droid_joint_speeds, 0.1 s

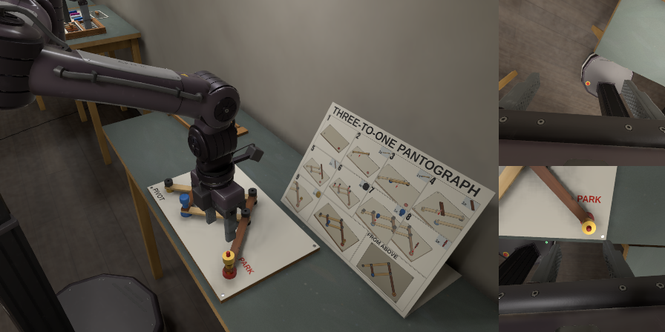R joints 78 127 -104 114 -65 -3 87, 159 -554 155, 0 0 -100, -21 -98 0, 55. L joints -30 130 34 116 -72 29 142, 429 291 355, 0 0 -100, 0 -100 0, 110. Torso joints 890. Base. Camera -227 -935 704, 63 50 -60, 61 -79 -1

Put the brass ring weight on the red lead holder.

[-0.20, 0.28, 0.43, 0.47, -0.21, 0.13, 0.24, 0.27, 0.01, 0.02, 0.01, -0.01, -0.01, 0.02, 0.00, 0.00, -0.009, 0.000, 0.000, 0.00]
